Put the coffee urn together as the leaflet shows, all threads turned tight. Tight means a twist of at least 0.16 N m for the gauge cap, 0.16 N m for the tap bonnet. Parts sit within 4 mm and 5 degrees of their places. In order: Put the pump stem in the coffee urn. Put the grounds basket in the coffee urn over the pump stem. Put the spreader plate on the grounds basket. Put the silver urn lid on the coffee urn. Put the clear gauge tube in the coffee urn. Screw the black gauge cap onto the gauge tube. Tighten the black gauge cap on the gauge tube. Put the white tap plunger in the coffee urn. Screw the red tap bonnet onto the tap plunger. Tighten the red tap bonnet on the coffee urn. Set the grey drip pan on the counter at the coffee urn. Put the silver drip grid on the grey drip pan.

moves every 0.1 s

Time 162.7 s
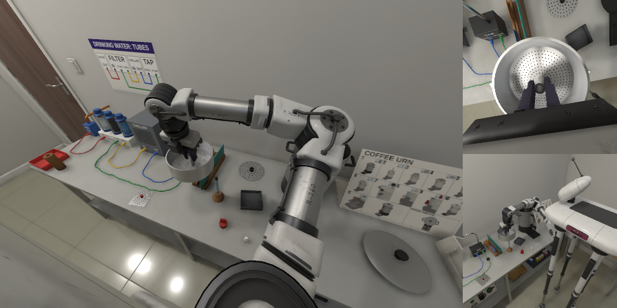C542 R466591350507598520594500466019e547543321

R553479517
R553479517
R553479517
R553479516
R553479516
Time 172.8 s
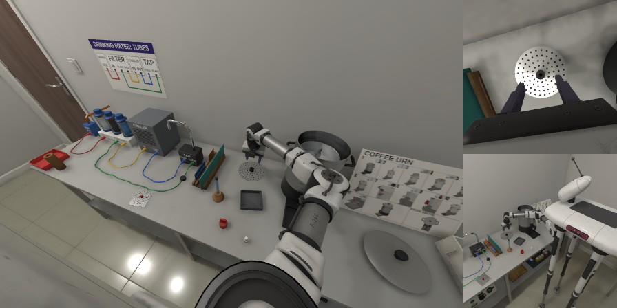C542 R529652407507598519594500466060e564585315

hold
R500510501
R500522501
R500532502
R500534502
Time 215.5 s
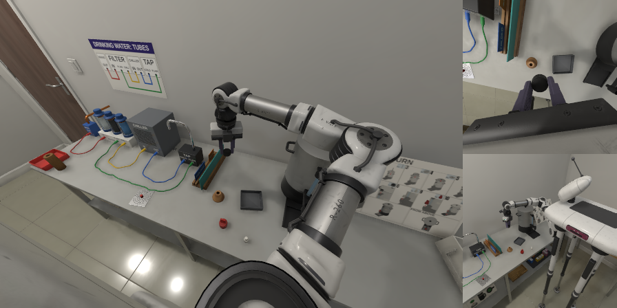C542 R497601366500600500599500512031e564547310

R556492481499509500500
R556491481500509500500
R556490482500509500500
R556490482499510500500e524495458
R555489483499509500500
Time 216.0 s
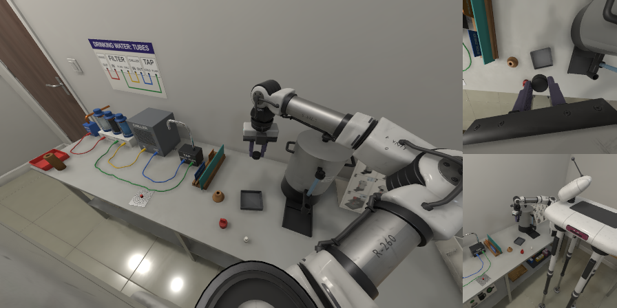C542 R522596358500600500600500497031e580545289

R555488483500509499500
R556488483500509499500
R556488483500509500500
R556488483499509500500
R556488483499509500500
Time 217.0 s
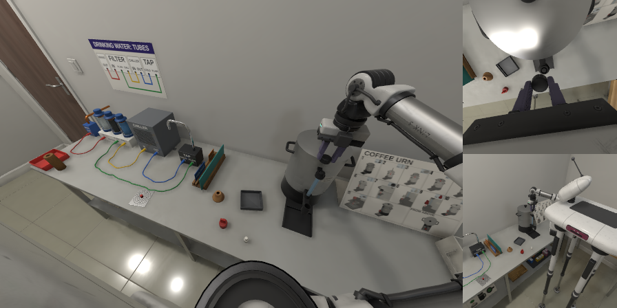C542 R577586342500600500594501467031e591545256

R511514497
R503509499
hold
R500500500
hold
hold
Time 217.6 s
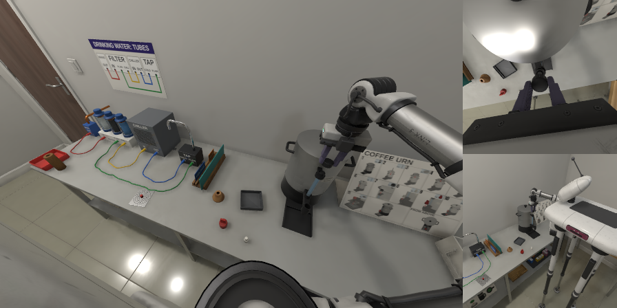C542 R579589341500600500594500466031e592547254

hold
R500501500
R500503500
R500506500
R500506500
R500506500
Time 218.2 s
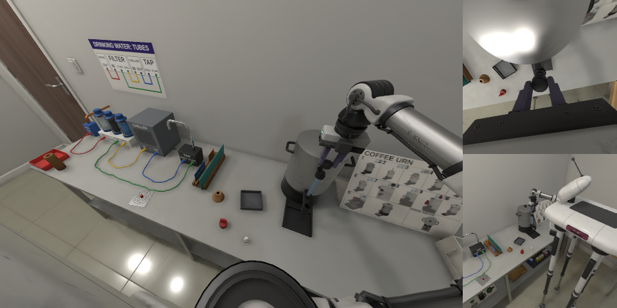C542 R579591342500600500594500466031e592548254

R500506500
R500507500
R500506500
R500506500
R500506500
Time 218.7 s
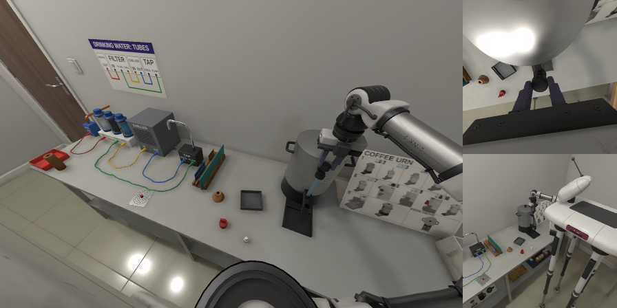C542 R579594342500600500594500466031e593549254

R500506500
R500506500
R500506500
R500506500
R500506500
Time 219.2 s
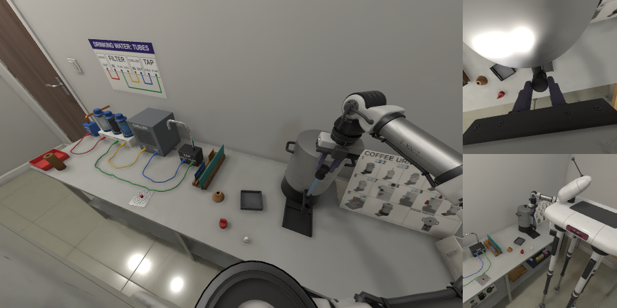C542 R579597342500600500594500466031e593551254

R500506500
R500506500
R500506500
R500507500
R500506500
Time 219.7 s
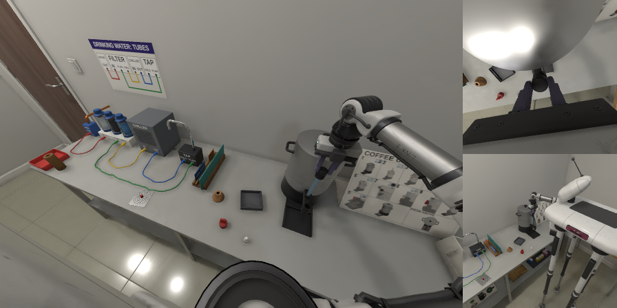C542 R579600342500600500594500466031e594552254

R500500500
hold
hold
hold
hold
hold
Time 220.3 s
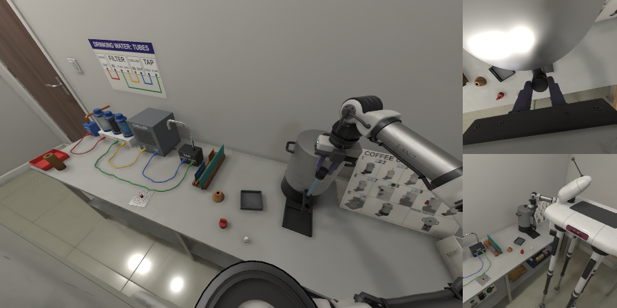C542 R579600342500600500594500466031e594552254

R500500500500511500500
R500500500500524500500
R500500500500539500500
R500500500500548500500
R500500500500554501500
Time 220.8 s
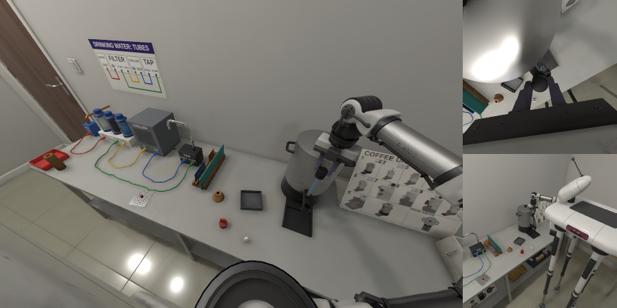C542 R579600342500600500568500427031e593549253

R500500500501555501500
R500500500501555500500
R500500500501555500500e498495499
R500500500501556501500
R500500500501556501500e498495499
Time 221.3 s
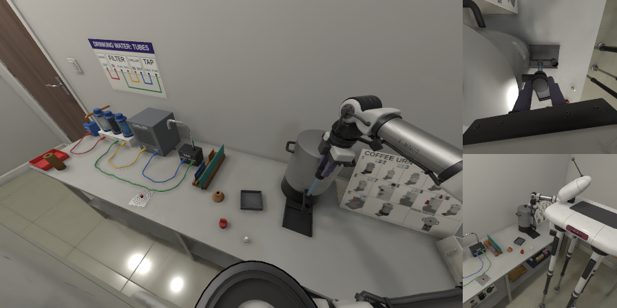C542 R579600341500600500479500402031e591544253

R500500500501556500500e501502500
R500500500501555500500
R500500500501555500500e500500499
R500500500501555500500e501503500
R500500500501556500500
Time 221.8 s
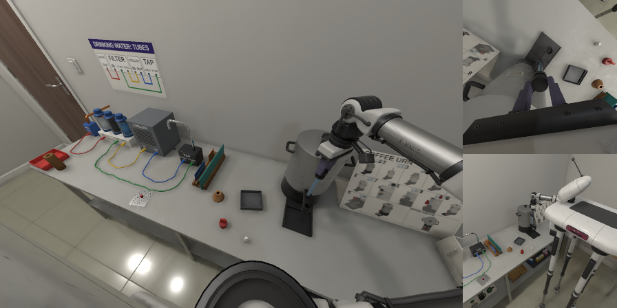C542 R579600341500600500408500462031e591544253

R500500500501556500500e499496499
R500500500501555500500e501502500
R500500500501555501500
R500500500501555501500e500501500
R500500500500556501500e500501502
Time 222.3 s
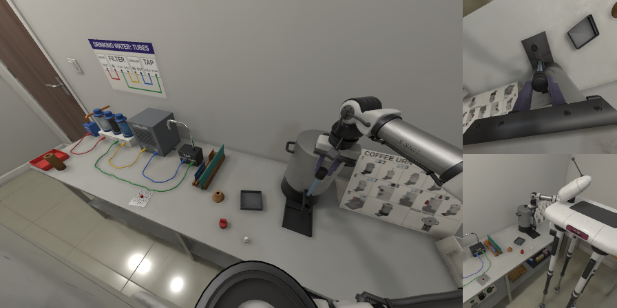C542 R579600342500600500416500554031e591544252

R500500500500556501500
R500500500501556501500e501503500
R500500500501555501500e501503500
R500500500501555501500
R500500500501556501500e501502499
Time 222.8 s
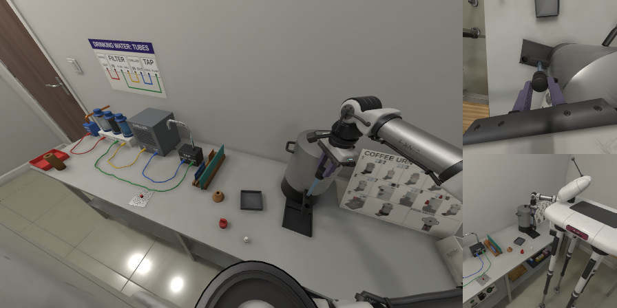C542 R579600341500600500497500600031e591543253

R500500500501556500500
R500500500501555500500e499497499
R500500500501553500500
R500500500501545500500
R500500500501533500500
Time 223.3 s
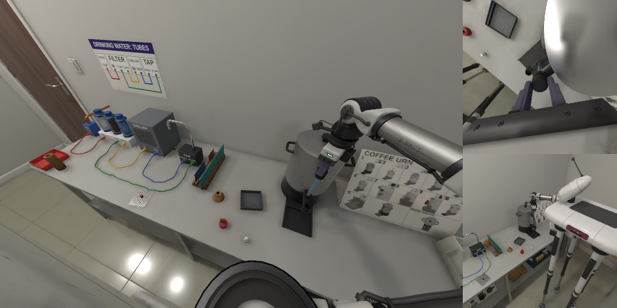C542 R579600342500600500578500563031e590541252

R500500500501518500500
R500500500500507500500
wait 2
R500500500500500500510
R500500500500500500507
hold
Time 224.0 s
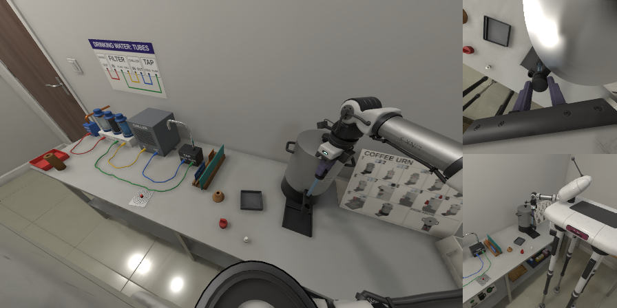C542 R579600341500600500587500549031e589539252

hold
hold
hold
R500500500500498500500
R501500500500489500500
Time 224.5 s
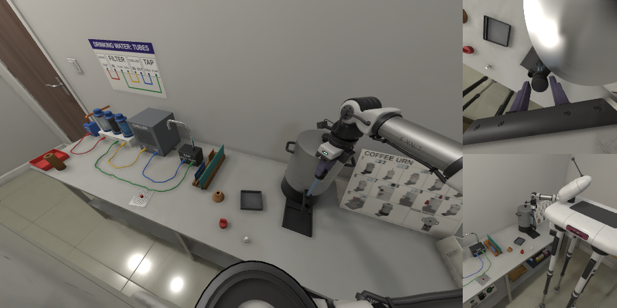C542 R579600342500600500586500550038e589539252

R501500500500476500500
R500500500500461499500
R500500500500449499500
R500501500499443499500
R500500500499441500500e506519503
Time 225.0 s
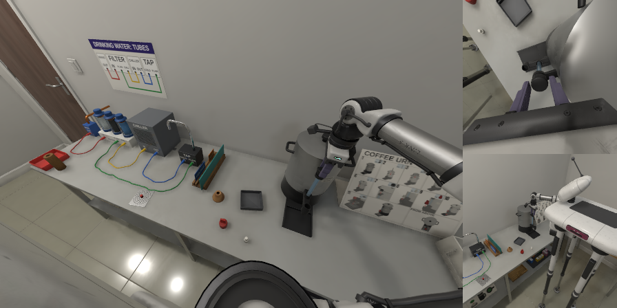C542 R579600342500600500534500594038e591545252

R500500500499441500500
R500500500500441500500
R500500501500441499500
R499501500500441499500
R499501500500441499500
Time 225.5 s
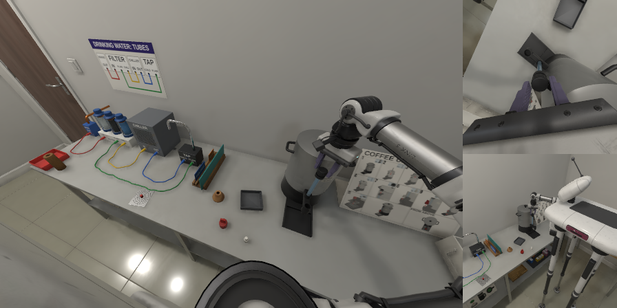C542 R579600342500600500445500584038e594552254

R500500500500441499500
R500500500499441500500
R500500500499441500500
R500500500500441499500e500499500
R500500500500441499500
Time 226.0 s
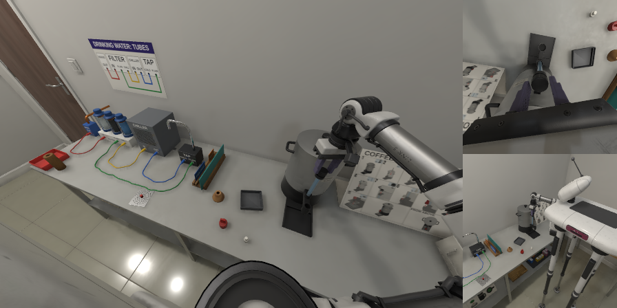C542 R579600342500600500401500486038e594557254

R500500499500441499500
R500501500499441500500e500501500
R501500500499442500500e499494498
R500499500499442499500
R500500500500441500500
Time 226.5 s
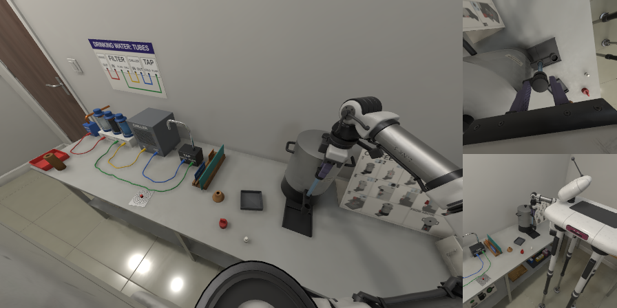C542 R579600342500600500460500408038e594556255

R500501500500441500500e499497500
R500500500500441500500
R500499500500441499500
R500500500500441499500
R500501500499441499500e499494500
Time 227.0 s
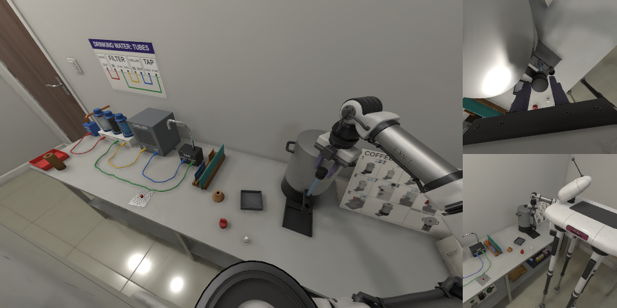C542 R579600342500600500558500419038e595558255

R500500500499441499500
R500499500499443499500e500499500
R500500500500452500500
R500500500500465500482
R500500500500481500500
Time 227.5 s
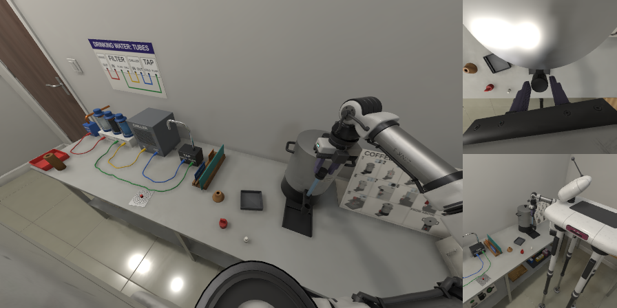C542 R579600341500600500600500493038e595559255

hold
R500500500500499500500
R500500500500502500500
R500500500500511500500
R500500500500524500500
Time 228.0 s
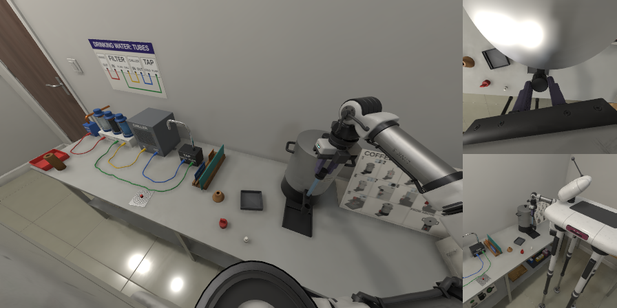C542 R579600341500600500600500494031e595559255

R500500500500540500500
R500500500500552501500
R500500500500557501500
R501500500501559501500
R501500500501559500500
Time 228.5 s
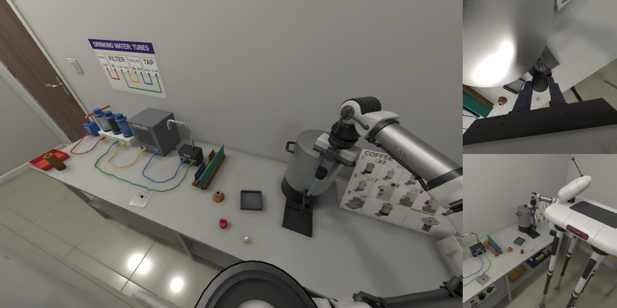C542 R579600341500600500561500421031e594554254

R501500500501559500500e496484497
R500500500501559501500
R501500500501559501500
R501500500501559500500
R501500500501559500500
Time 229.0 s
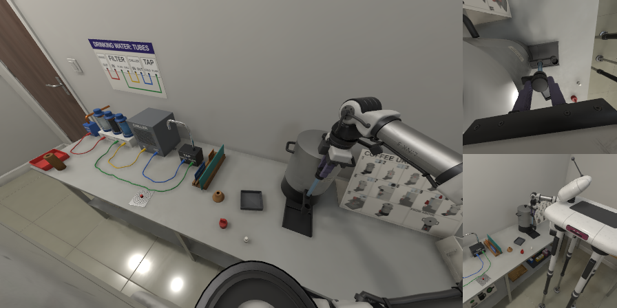C542 R579601342500600500463499407031e592546253

R501500500501559500500e498495499
R501500500501559500500
R501500500500559500500e499497500
R501500500500559500500e501502500
R500500500501559500500
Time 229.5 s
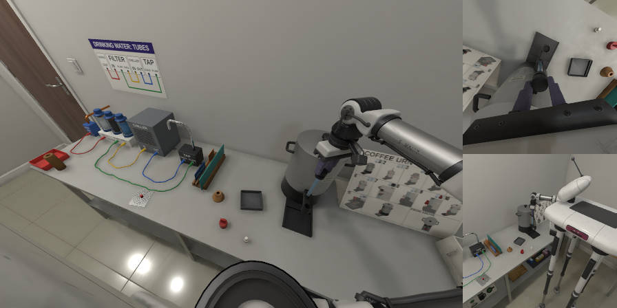C542 R579601342500600500401500483031e591544253

R500500500501559500500e500501500
R500500500500559500500e501502500
R500500500500559501500e501502501
R500501500501559501500e501503500
R500500500501559501500
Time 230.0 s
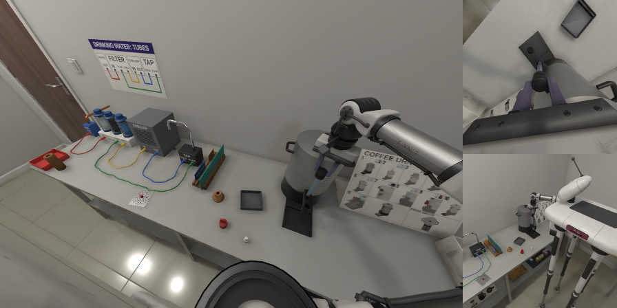C542 R579601342500600500435500576031e591545253

R500500500501559501500e499497499
R500501500501559501500e501502500
R500501500501559501500e501502500
R500501500501559501500e502506500
R500501500501559500500e501503499
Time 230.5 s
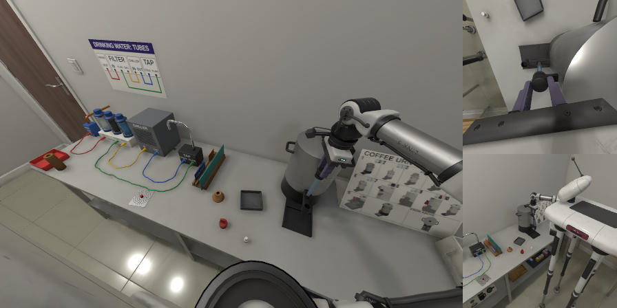C542 R579601342500600500521500598031e591545253

R500500500501557500500
R500500501501548500500
R500500501501536500500
R500500501501520500500
hold
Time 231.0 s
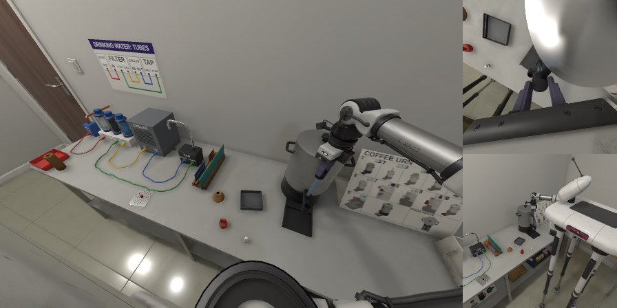C542 R579601342500600500587500550031e590541253

hold
hold
R500500501500500500510
R500500501500500500507
hold
hold
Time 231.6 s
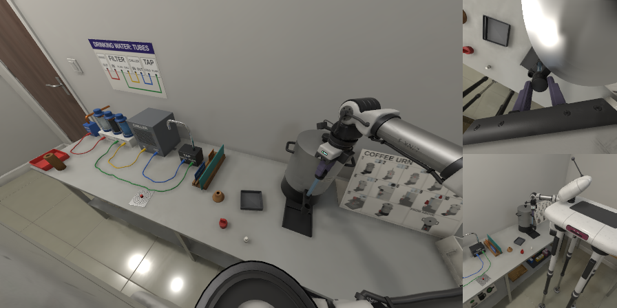C542 R579601342500600499587500549031e590541253

hold
hold
R500500500500493500500
R500500499500482500500
R500500500500468500500
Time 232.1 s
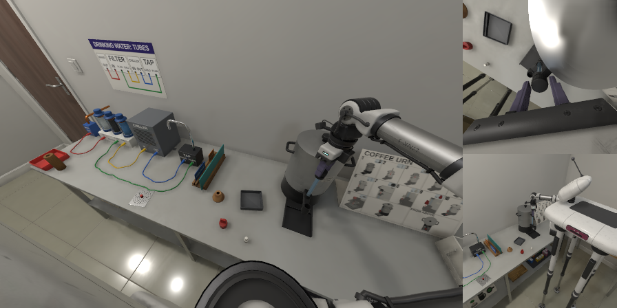C542 R579601342500600500581500558038e590542253

R500501500500454499500
R500500500500445499500
R500500500500442500500e506519501
R500500500499441500500
R500501500499441499500
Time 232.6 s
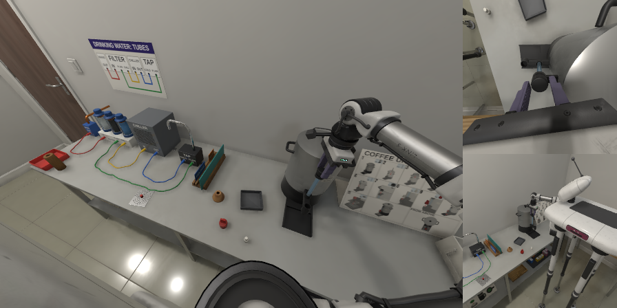C542 R579601342499600500504500600038e593549253

R500500500500441499500
R500500500500441500500
R500500500500441500500
R500500500500441499500
R500500499500441499500
